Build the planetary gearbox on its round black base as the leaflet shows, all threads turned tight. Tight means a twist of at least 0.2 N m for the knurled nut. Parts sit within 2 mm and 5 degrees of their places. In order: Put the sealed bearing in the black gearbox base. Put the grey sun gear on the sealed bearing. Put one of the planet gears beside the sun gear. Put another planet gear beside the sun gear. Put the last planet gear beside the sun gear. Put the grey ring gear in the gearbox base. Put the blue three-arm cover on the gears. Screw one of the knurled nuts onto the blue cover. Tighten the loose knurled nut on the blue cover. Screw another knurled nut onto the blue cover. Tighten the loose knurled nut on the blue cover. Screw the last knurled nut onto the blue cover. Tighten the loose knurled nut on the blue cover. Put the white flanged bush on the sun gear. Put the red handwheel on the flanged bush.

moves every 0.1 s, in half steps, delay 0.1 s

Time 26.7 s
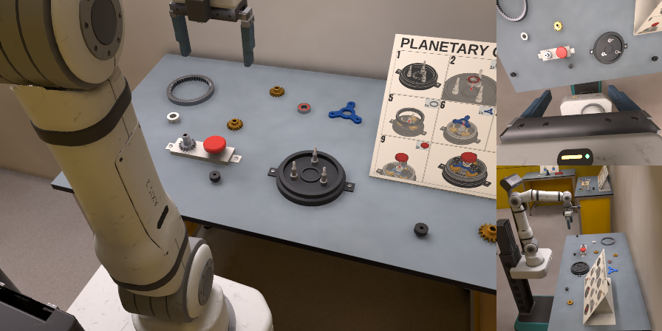C544 R479599416500600500591500459110e458535326

hold
R500490500
R500474500500500500460
R509480513500500500460
R523504535500500500460
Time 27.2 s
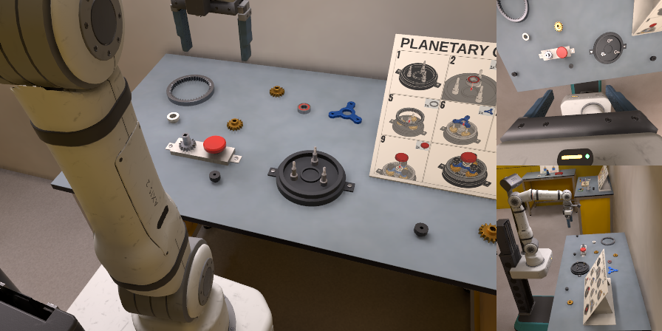C544 R479595417500600500591500459097e458535326

R537534555500500500464
R544556562
R545568564
R545572564
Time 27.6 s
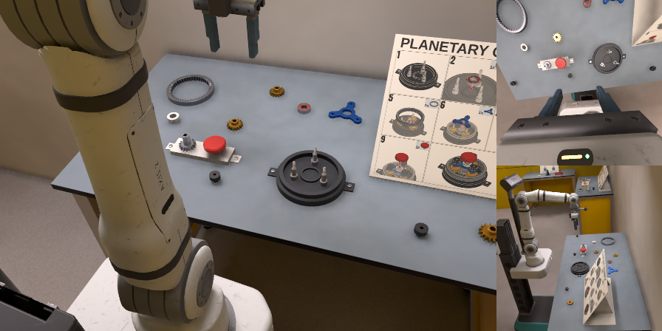C544 R488604428500600499591500459061e461535338

R545574564
R544574565
R544576565
R544574565
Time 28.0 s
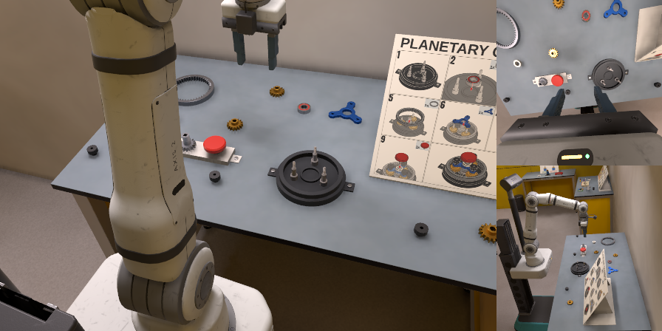C544 R497620442500600499591500459056e467538355

R545574564
R545574564
R545574564
R544574565
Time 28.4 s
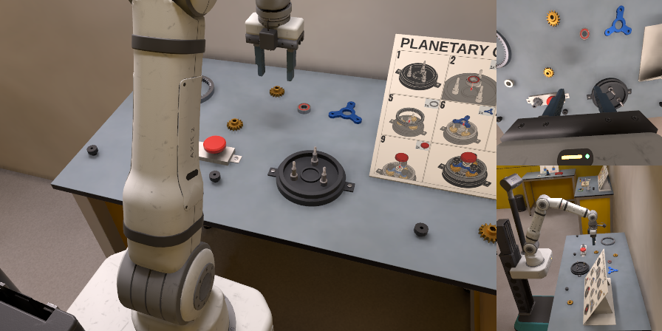C544 R507637456500600499591500459056e474544373

R545574566
R545576564
R543576560
R538576556
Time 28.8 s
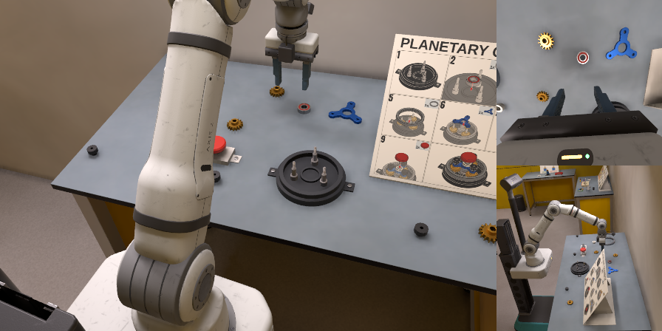C544 R517653470500600499591500459056e483556390

R530570545
R520562530
R510544515
R503528505
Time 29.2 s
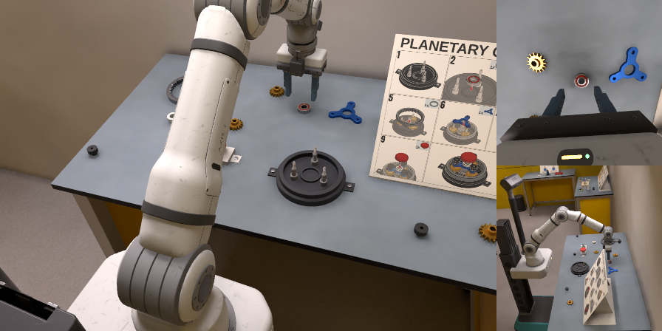C544 R523668478500600499591500459056e488568402

R500514500
R499506498
hold
hold
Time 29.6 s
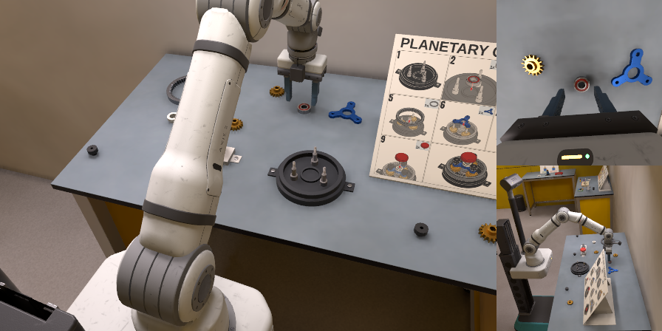C544 R523671479500600500591500459056e489570403

hold
R507514503
R512526504
R509530503
R504520502
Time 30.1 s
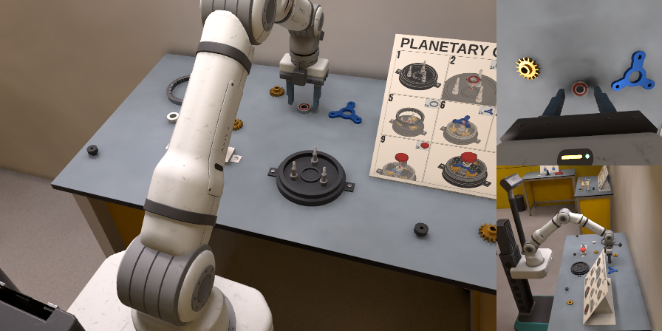C544 R525675479500600500591500459056e490571404

R500510500
hold
R500500500
R500500500500500500466
hold
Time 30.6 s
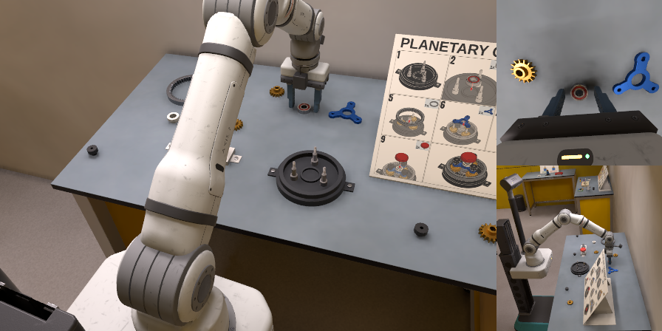C544 R525677479500600500591500459056e491573405

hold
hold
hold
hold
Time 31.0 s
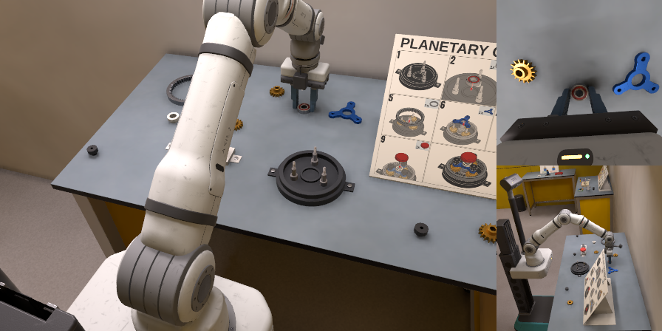C544 R525677479500600500591500459034e491573406

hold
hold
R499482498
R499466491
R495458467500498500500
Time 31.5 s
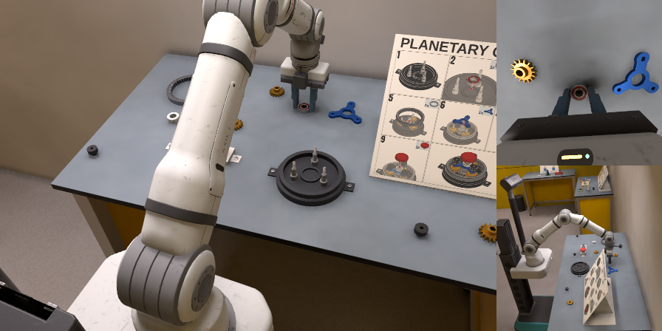C544 R525676479500600500591500459034e491572405

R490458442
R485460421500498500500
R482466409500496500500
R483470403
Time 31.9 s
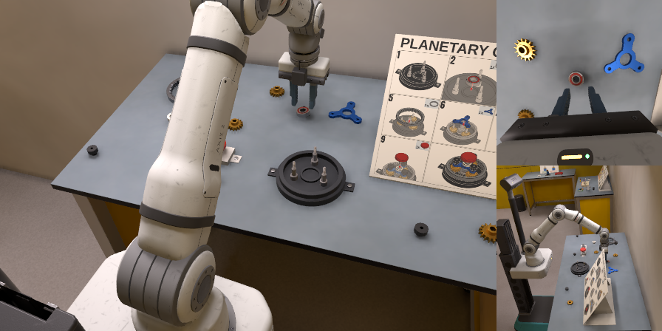C544 R523667468500600500592500461032e488561395

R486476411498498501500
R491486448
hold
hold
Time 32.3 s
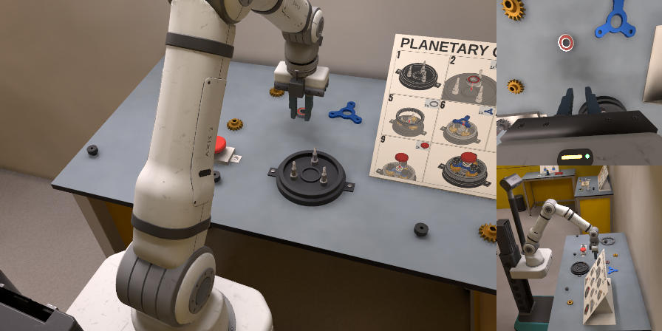C544 R520662451500600501593500462022e484551382

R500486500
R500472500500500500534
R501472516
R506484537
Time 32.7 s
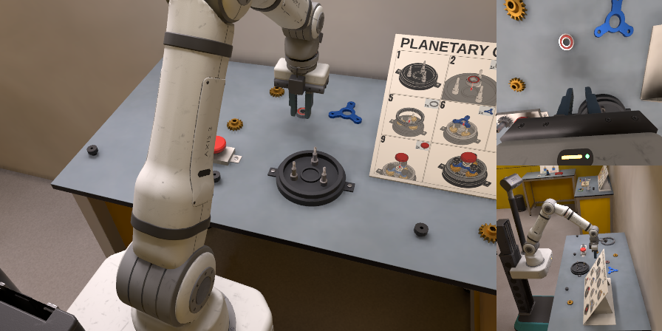C544 R520659451500600500593500462022e483550381

R509510557
R511532570
R509548571
R509552559
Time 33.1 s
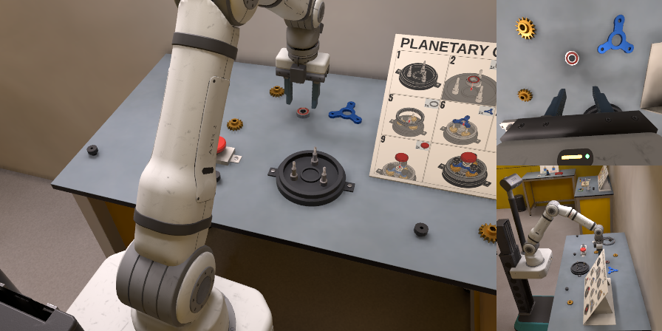C544 R522660462500600500593500462055e486556389

R506548537
R503542519
R500530507
R500520500
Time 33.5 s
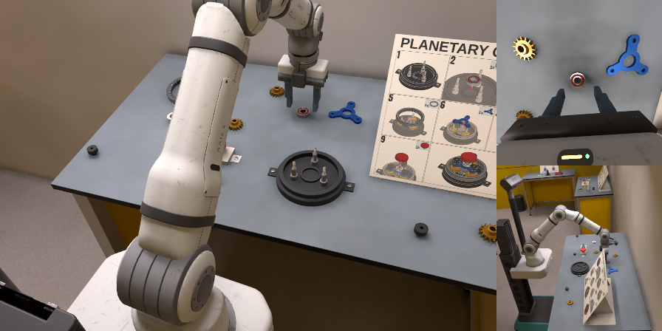C544 R523671471500600500593500462056e489565399

hold
R500502500
hold
hold
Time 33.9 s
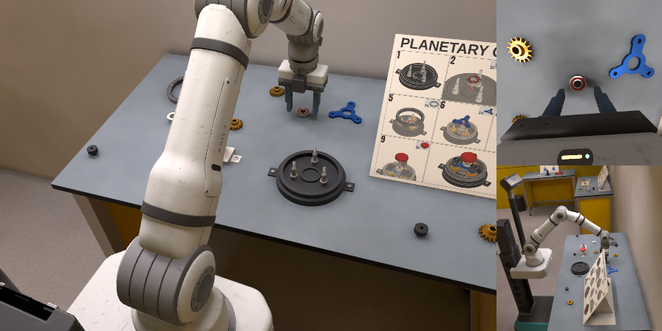C544 R523674472500600500593500462056e489566400

hold
R503504512
R506510523
R503514519
R500514507
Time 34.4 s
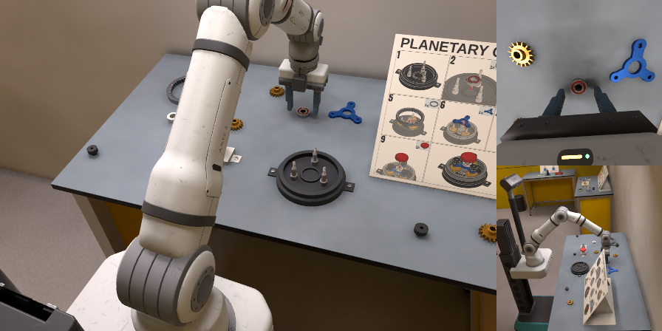C544 R524675474500600500593500462056e490568402

R500508500
hold
hold
R500500500500500500466
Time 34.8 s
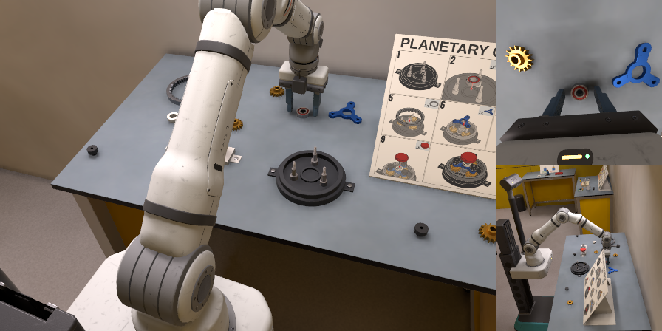C544 R524677475500600500593500462056e490570403

hold
hold
hold
hold
hold
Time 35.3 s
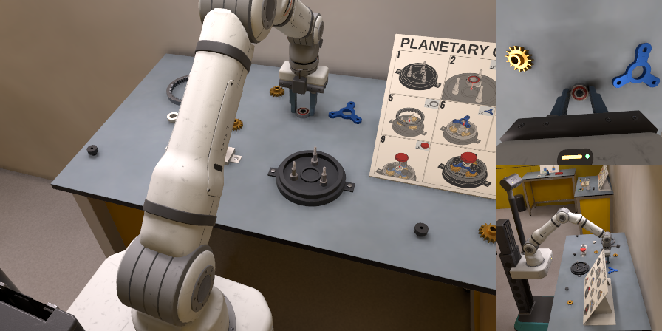C544 R524677475500600500593500462034e490570403

hold
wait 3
R499484498
R498470494
R495460472
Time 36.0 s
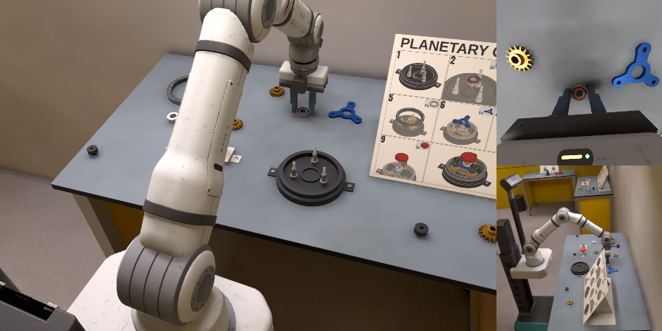C544 R524676475500600500593500462034e490569402

R491458448500498500500
R488458429
R486462415
R483468407497498499500
